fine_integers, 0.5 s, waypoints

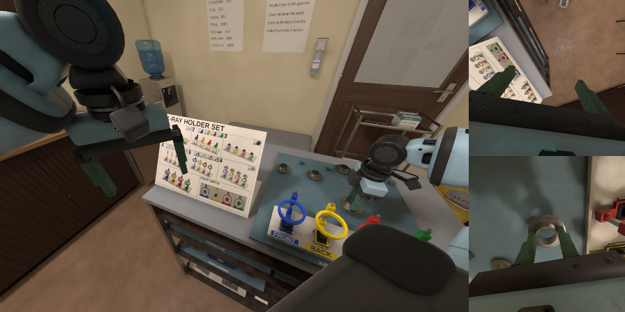R 295 -544 926, 0 1 -100, -68 73 1, 38. L 432 4 1161, 0 0 -100, 0 100 0, 110. Base. Camera 178 -40 1357, 72 -37 -59, -45 -89 0
29506,-54390,92565,11495,-29235,-96,3794,43175,441,116089,-12,31397,-20,11000,0,0,0

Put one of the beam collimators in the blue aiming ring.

34122,-44891,101859,18139,-25739,-477,2912,43181,458,116084,-11,31397,-26,11000,3,-5,0
